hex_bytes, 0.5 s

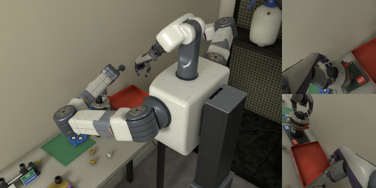R -2 1044 1547, 0 100 0, -97 0 25, 16, tips 15 25 124, 15 68 125, 6 43 74, -10 41 66, -21 39 59. L -218 1048 1349, 0 100 0, 77 0 -64, 37, tips 15 -21 124, 24 -73 126, 7 -73 125, -10 -40 66, -22 -39 60. Base. Camera 1227, -1 61 80, 100 1 0

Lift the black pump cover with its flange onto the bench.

800800800800800800D6B8008008008008008008008008008008008008008008007FF801804800800800C0F8007A780080086C800800860800800800800800800800800800800
